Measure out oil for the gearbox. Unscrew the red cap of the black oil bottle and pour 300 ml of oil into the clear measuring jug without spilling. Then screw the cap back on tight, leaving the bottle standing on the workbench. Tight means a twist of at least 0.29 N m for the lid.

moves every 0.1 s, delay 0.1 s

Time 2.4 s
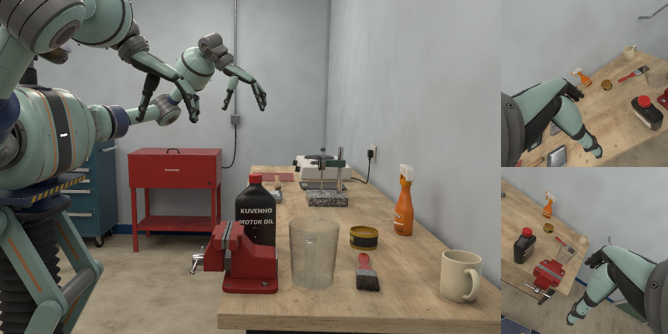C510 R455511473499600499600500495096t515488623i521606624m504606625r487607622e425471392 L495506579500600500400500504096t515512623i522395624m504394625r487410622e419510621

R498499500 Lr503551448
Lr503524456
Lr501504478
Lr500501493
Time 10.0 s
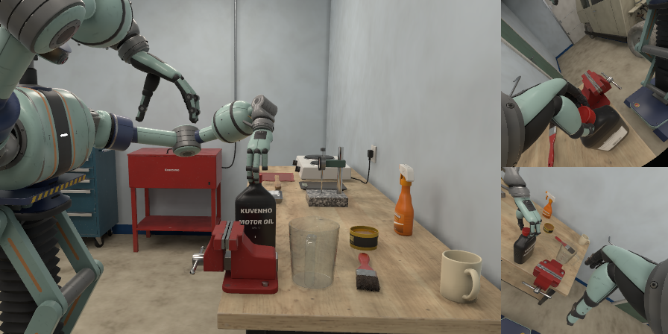C510 R455511473499600499600500495096t515488623i521606624m504606625r487607622e425471392 L504555539500600500513500599031t516476624i524430625m506429625r490460563e442535599

L498500500r500500497
Lr500500497
L499501500t502471491i498515496m500515495r500500497
Lt502468488i498517495m500517494
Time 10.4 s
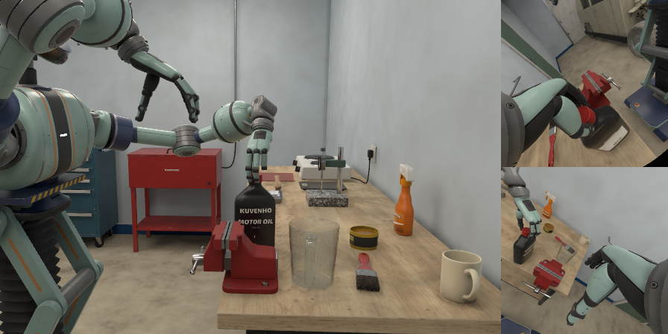C510 R455511473500600499600500495096t515488623i521606624m504606625r487607622e425471392 L504555539501600500513500599031t516476624i524431625m505430625r490460559e442535599

Lt503464486i497519494m500519493r500499497
Lt503463485m500520492
L499499500i497519494
L500489500500499500500r500499499e509491490
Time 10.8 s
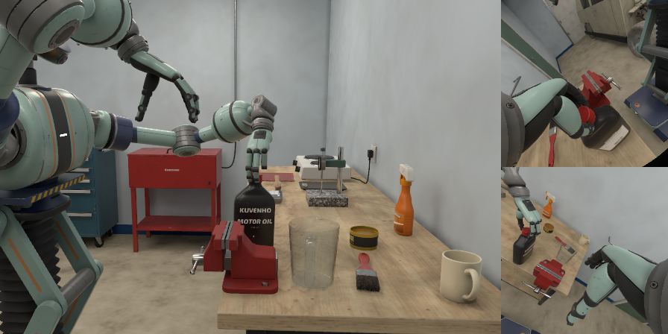C510 R455511473500600499600500495096t515488623i521606624m504606625r487607622e425471392 L504555539501600500513500599030t516476624i524431625m506430625r490459557e442535599

L502478500500497500500
L507476500500491500500t502466487i498518495m500518493r500498499
L511480500500485500500t503463485i497519494m500520492
L514489500500482499500
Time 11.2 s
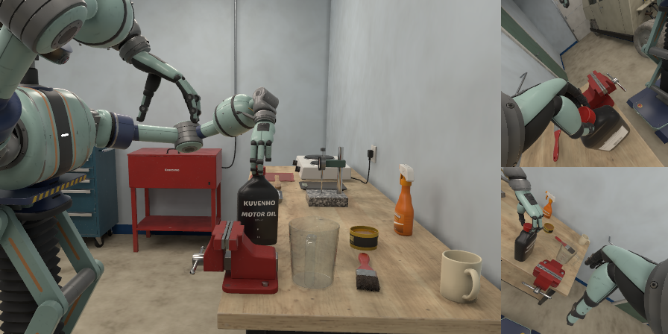C510 R456511473499600499600501495096t515488623i521606624m504606625r487607622e425470392 L508548540499600500501500600030t516476624i524431625m506430625r490457556e443531599

L515493500500481499500
L515497501500481499500
L516496501499481499500
L515497501499482499500
